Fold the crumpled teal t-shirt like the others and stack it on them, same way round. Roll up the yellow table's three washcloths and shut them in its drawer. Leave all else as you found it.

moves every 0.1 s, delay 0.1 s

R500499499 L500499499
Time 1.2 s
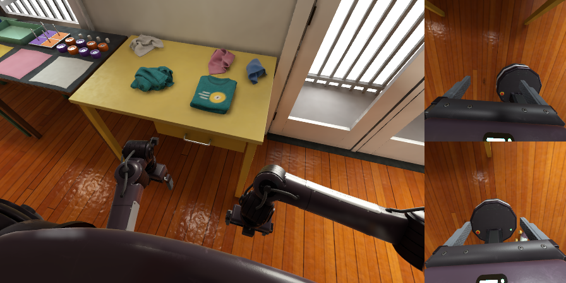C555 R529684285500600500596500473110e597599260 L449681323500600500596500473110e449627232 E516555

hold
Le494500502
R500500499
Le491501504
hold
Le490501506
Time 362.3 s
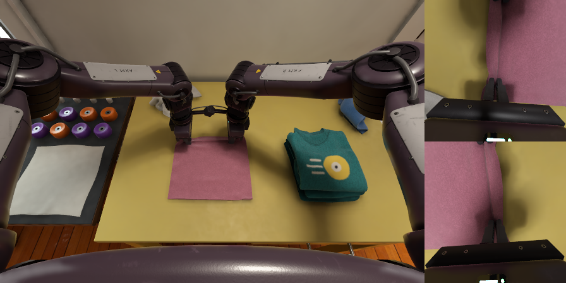C557 R519661352494600500500500600006e570554306 L480661351505600500500500400006e431553305 E500556

R501502498
hold
R501503498 L500503498
hold
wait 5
R501491496 L499490496
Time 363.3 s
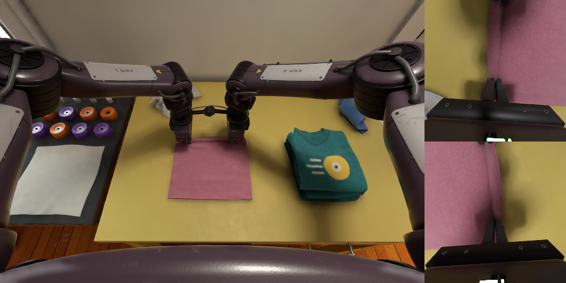C557 R519661352494600500500499600004e570554306 L480661351505600500500500400004e431553305 E500556

R502478494 L499478494
R502471494 L500471493
R501470493499500499500 L500470493
R501471493 L499470494
R501471494 L499471495
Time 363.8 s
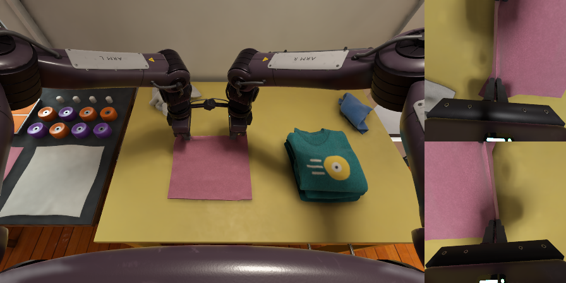C557 R519650349495600500500500600004e574548305 L480650349505600500500500400004e426546304 E500556

R501472497501500500500 L499472497500500500500
R501472500502500500500e504483497 L499472499502500499500e496484496
R501472500503500500500 L500471500503500499500
R501471500503500500500 L499471501503500500500
R501472500503500501500 L499472501502500500500
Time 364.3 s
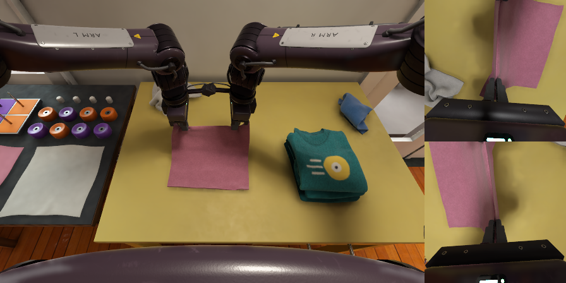C557 R520633349495600503500497600004e579537302 L479633348507600504500504400004e421536300 E500556

R501472500503500501500 L500472500502500500500
R501472500502500500500 L500471501503500500500
R500471502503500500500 L499472502503500500500
R500473508504500500500 L499474508504500499500
R500475514505500500500e495487497 L499475515505500499500e504488497
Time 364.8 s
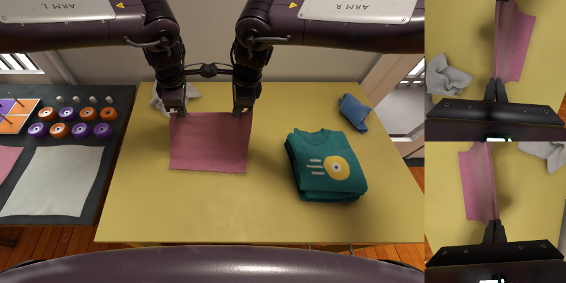C557 R520619350493599508500492600004e581532300 L479619349507599508500508400004e419530298 E500556

R501476518505500500500 L500475519505500500500
R501476518505500500500 L500475518506500500500
R501475518506500501500 L500475518506500500500
R500476517506499501500 L500477518505500499500
R501485516505500500500 L500485517504500499500
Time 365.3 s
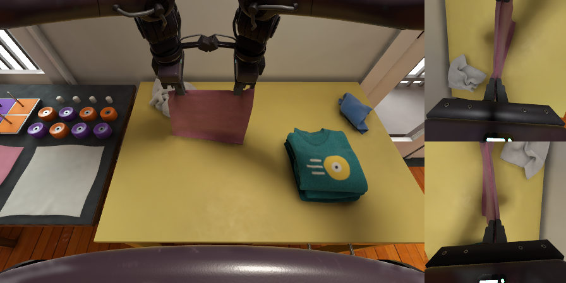C557 R520605359492598517500483599004e580525298 L479605359508598518500518402004e420524296 E500556

R501495516 L500495516504500500500
R500500517503500500500 L500500516
R500500515 L499500515502500500500
R501500508 L499499508502500500500
R500500500 L500500499
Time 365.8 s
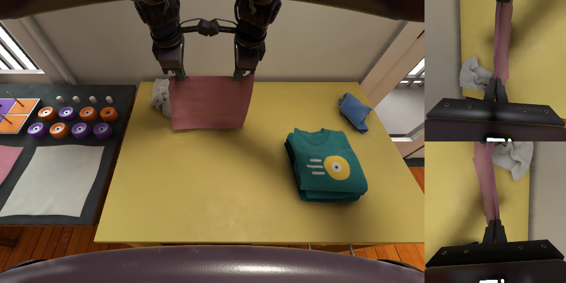C557 R520602369491597523500477597004e576525299 L479602369509597523500523403003e424524297 E500556

R500506490502500500500 L500506490502500500500
R501513484503500500500 L500513484502500500500
R501516482503500500500 L500516482502500500500
R500515483e508504499 L500515484502500500500e492504498
R500509489501500500500 L500509490
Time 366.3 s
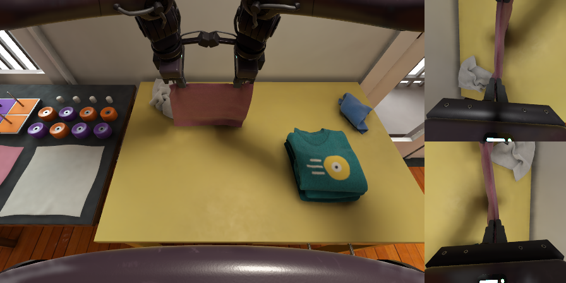C557 R520608364491596526500474596004e582527298 L480608363509596526500526404003e418526296 E500556

L499502495
hold
hold
hold
L500499499
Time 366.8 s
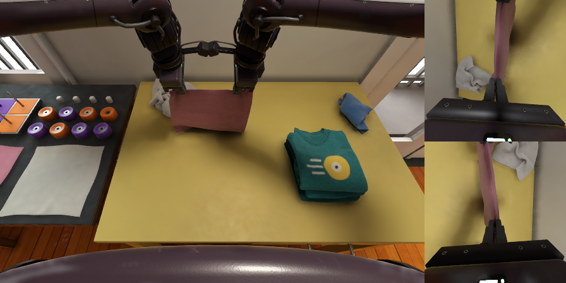C557 R520609362491596526500473596004e583527298 L479609362509596527500527404003e418526296 E500556

R500502495502500499500 L500502495502500501500
R500508488503499499500 L500508488503500501500
R500513482504499500500 L499512483504500500500
R500515480504500501500 L500514480504500499500
R500515480503500501500 L500516479503500499500
